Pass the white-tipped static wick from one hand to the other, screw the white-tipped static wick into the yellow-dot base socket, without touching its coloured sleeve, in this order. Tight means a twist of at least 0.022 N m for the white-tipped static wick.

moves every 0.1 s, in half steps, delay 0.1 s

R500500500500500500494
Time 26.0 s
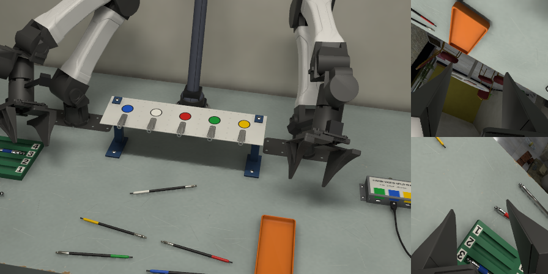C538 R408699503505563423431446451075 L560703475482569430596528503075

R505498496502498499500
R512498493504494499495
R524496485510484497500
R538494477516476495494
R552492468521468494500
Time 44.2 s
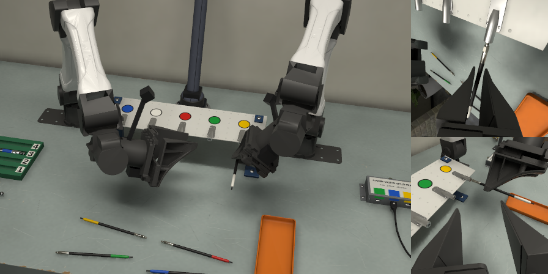C538 R499685493594527520529464411060 L522700491439579509578561487014

L488492507
L468476508
L455478508
L447492507
L438504509
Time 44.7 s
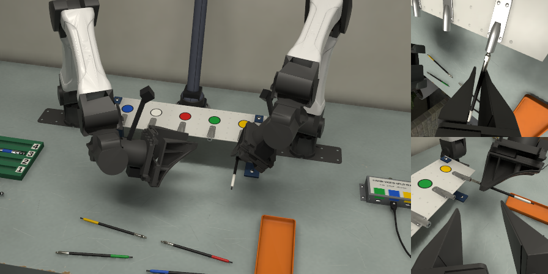C538 R500685493594527520529464411060 L521700493444583508582557488012

L432512512
L432508512
L439498511
L461492506
L490496500
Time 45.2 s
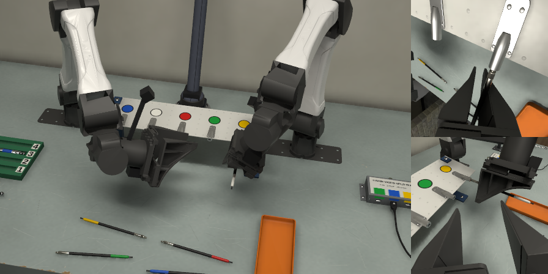C538 R500685493594527520529464411060 L517707494448585506584552487012

L516508497
L538524492
L545522489
L550506485
L560498485
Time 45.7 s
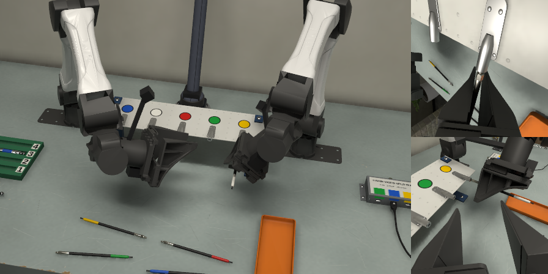C538 R500685493594527520529464411060 L519707494436576512574565486012

L566492483
L563496482
L556504483
L535508487
L508502491
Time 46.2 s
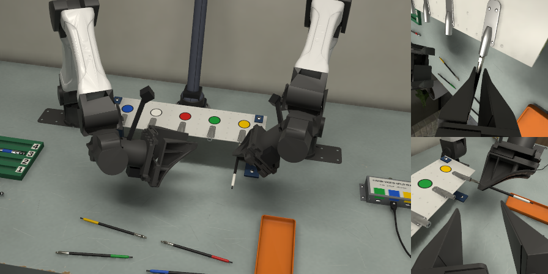C538 R499685493594527520529464411060 L523701493432573512572569488012

L483490495
L462474500
L454476504
L448492506
L439502508
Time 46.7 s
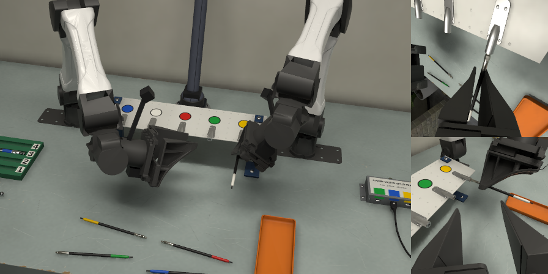C538 R499685493594527520529464411060 L522700493444582509581557488012

L432510509
L432508509
L437500508
L458494503
L489496499
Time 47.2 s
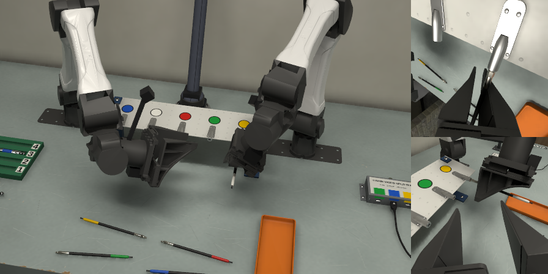C538 R500685493594527520529464411060 L517706494448585507584552487012

L515508493
L537526488
L544524485
L549508484
L560498482
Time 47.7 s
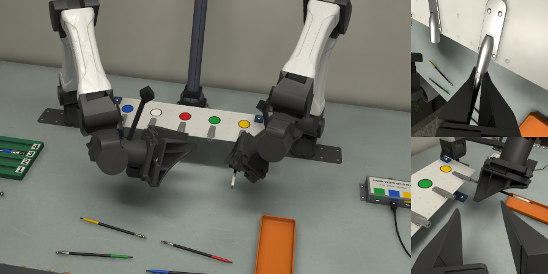C538 R500685493594527520529464411060 L519707494436576511575565487012

L566492480
L563496479
L556504480
R498504501 L535508487
L506502492
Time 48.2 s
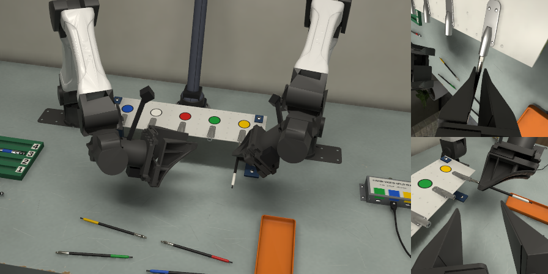C538 R499685493594527520529464411060 L523701494432572513571569488012

L483490498
L463474502
L455478505
L448492506
L439502508
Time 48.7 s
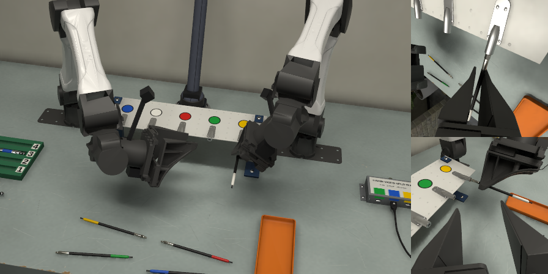C538 R499685493594527520529464411060 L522700493444582508581557488012

L434510507
L432508509
L438502509
L457498507
L486504501
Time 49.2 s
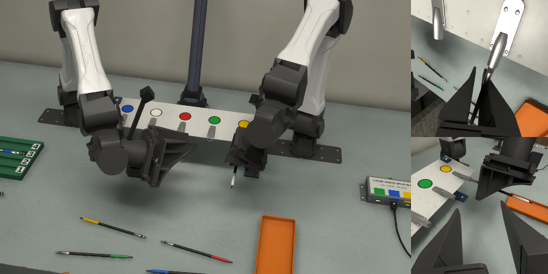C538 R499685493594527520529464411060 L518705494448585506585552487012

L512514496
L532530489
L541524484
L549508484
L560498482
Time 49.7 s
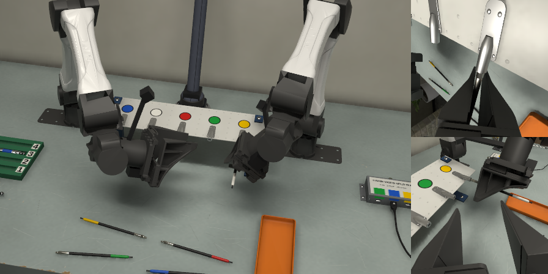C538 R499685493594527520529464411060 L519707494435575511574566487012

L567492484
L564492484
L558502486
L538504490
L511500494
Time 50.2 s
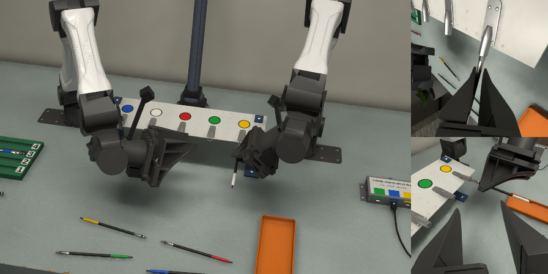C538 R499685493594527520529464411060 L523701493432572512571569488012

L494498499
L494500502
hold
hold
hold
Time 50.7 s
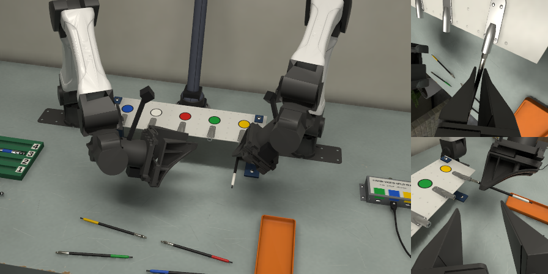C538 R499685493594527520529464411060 L522700493439578509577562488011

L501498502497500497497
hold
L500498500499500498497
hold
L501500502501500502497
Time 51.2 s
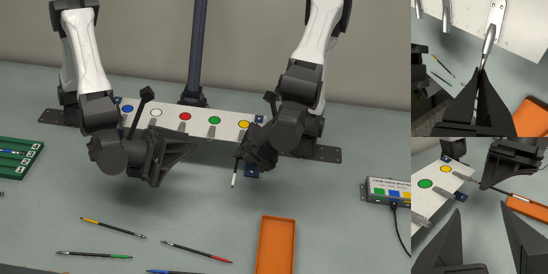C538 R499685493594527520529464411060 L522700493439579509578562487006

L500502503502500509500
L498500504504500520500
L495500504507500533504
L495498504509500542500
L495498504509500546500
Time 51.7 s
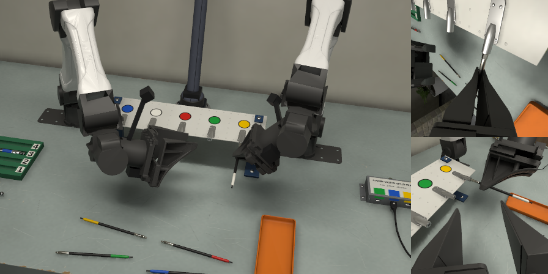C538 R499685493594527520529464411060 L522700493430570510569571488005

L495498504508500548500
L495498504508500548500
L497498503507500543500
L498498504506500536500
L500498503505500525504
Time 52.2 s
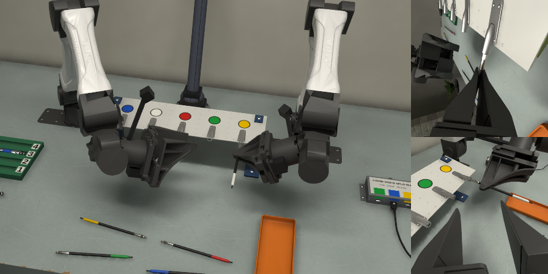C538 R499685493594527520529464411060 L521699493410543512542590493005

hold
hold
hold
hold
L500500503501500504525
hold
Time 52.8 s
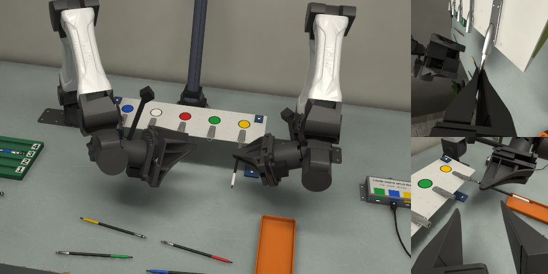C538 R499685493594527520529464411060 L521699493408537513536593494005

hold
hold
L504500499500498497507
L512498498500500490500
L520492496496500480506
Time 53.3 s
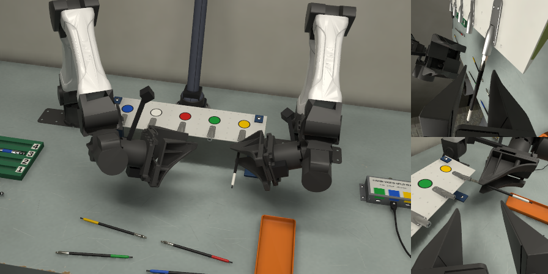C538 R499685493594527520529464411060 L522699493408536513535593495037

L532482492493500469500
L538474490491500461507
L541468487491500458500
L538462487493500457500
L534458485491500458500
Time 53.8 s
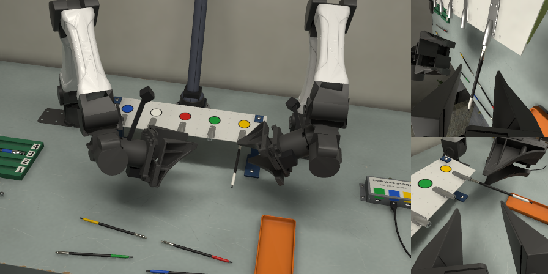C538 R499685493594527520529464411060 L528696492418556512555583492050

L528460487492500462500
L519468492494500471500
L512478496498500481500
L506486498
hold
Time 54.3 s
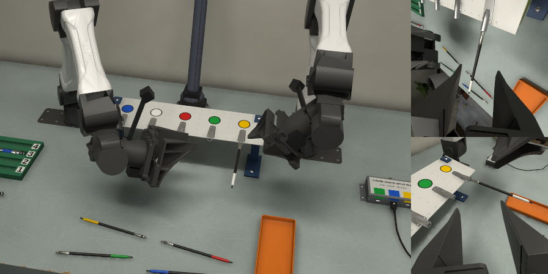C538 R499685493594527520529464411060 L533689489434575509574567488050

hold
hold
L500496500499500498500
hold
L498498501
hold
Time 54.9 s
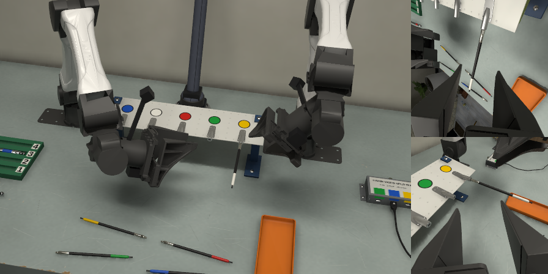C538 R499685493594527520529464411060 L533688489435575508575566488050

hold
hold
hold
hold
hold
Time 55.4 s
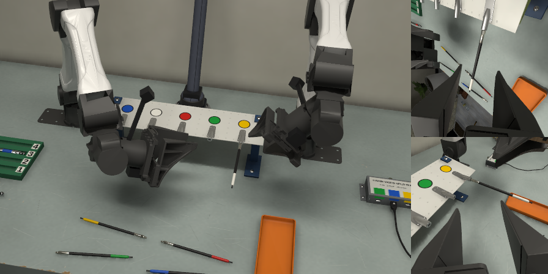C538 R499685493594527520529464411060 L533688489435575509575566488050

hold
hold
hold
hold
hold
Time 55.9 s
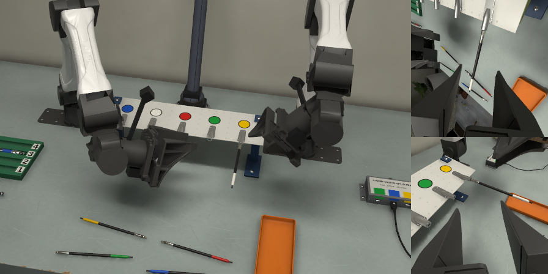C538 R499685493594527520529464411060 L533688489435575509575566488050

done
